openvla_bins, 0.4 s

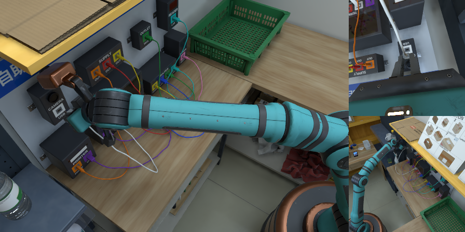R -282 -9 775, -67 3 75, -56 65 -52, 16. Camera 906, 0 -63 -78

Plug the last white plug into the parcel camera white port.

123 126 131 128 128 128 0
